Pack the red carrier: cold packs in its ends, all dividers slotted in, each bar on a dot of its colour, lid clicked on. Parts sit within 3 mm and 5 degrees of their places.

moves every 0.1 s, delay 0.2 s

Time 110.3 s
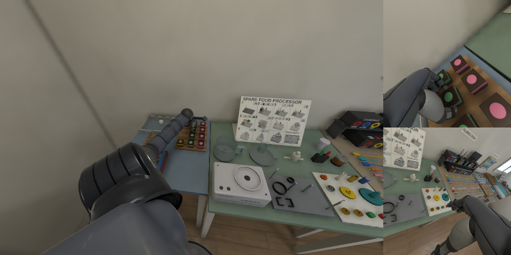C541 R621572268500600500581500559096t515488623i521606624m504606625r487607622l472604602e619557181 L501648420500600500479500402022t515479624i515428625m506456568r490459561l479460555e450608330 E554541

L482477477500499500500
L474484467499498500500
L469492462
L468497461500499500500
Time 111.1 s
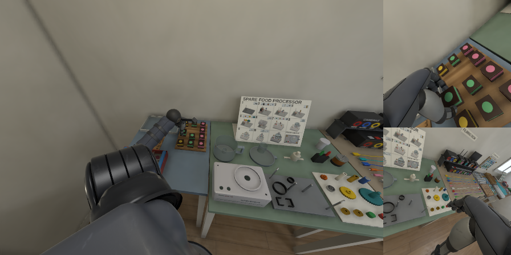C541 R621572268500600500581500559096t515488623i521606624m504606625r487607622l472604602e619557181 L483637398500600501483501402022t515479624i515428625m506456568r490459561l479460555e429610313 E554541

L468499461499499500500e477498457
L469499461499498500500e479496455
L469500461
L469500461500499501500
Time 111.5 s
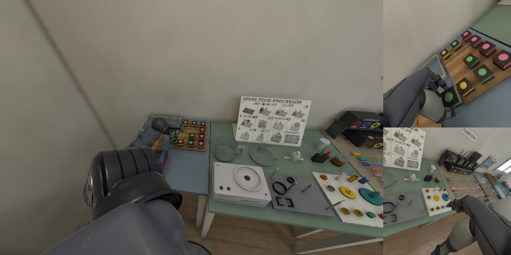C541 R621572268500600500581500559096t515488623i521606624m504606625r487607622l472604602e619557181 L467636378500600500485500401022t514479625i515428626m506456568r490459561l479460555e416611289 E554541

L469499461
L469500462499499500500
L473501467
L478503473500499500500
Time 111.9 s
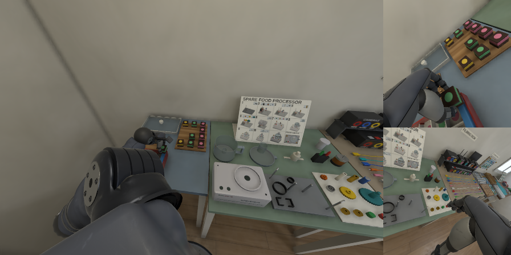C541 R621572268500600500581500559096t515488623i521606624m504606625r487607622l472604602e619557181 L453636361500600501486501401022t514479625i515428626m506456568r490459561l479460555e411606266 E554541

L485505482
L491506489
L496504495
Lt501496499
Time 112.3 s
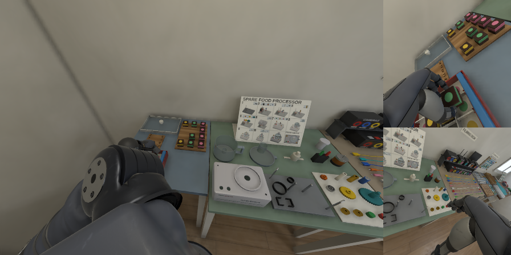C541 R621572268500600500581500559096t515488623i521606624m504606625r487607622l472604602e619557182 L445638350500600501487501401022t514479625i515428626m506456568r490459561l479460555e411602253 E554541

hold
hold
L501507500500499500500
L502515500500498500500
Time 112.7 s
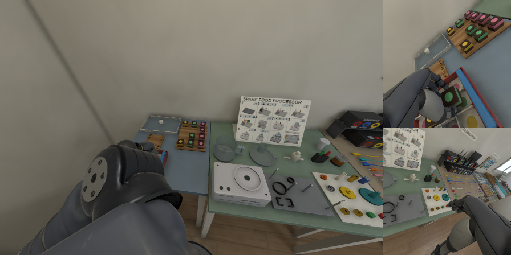C541 R621572268500600500581500559096t515488623i521606624m504606625r487607622l472604602e619557181 L444638349500600500487500401022t515479624i515428626m506456568r490459561l479460555e411602252 E554541

L501518500
L500517500
L499514500
L501510500t501497500i500503500
